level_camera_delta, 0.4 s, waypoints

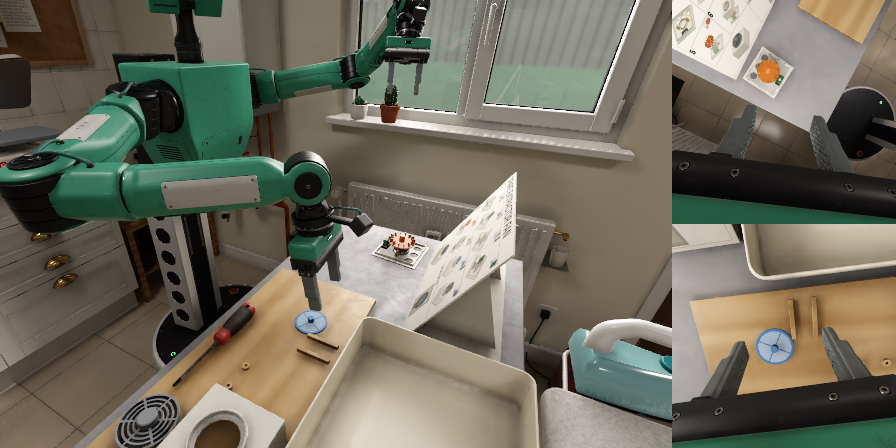R -9 384 474, 15 99 -4, -38 2 -92, 76. L 178 92 931, -6 93 -37, -99 -1 14, 56. Base. Camera 525, 1 47 88, 100 -3 0

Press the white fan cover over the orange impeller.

R451500417502503505510 L500500500 B500500500
